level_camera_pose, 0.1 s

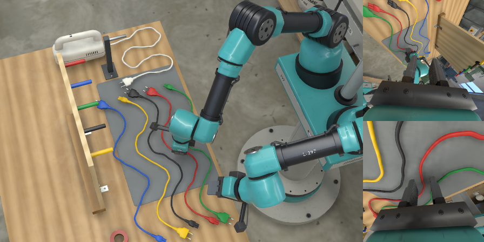R 85 1643 732, 0 100 1, 16 -1 99, 30. L 175 1370 480, -58 77 25, -80 -60 0, 30. Camera 1676, 5 89 45, 100 -5 0
R521911433500600501516499599030 L544842370442577525420440500030

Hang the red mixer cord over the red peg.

R521911432
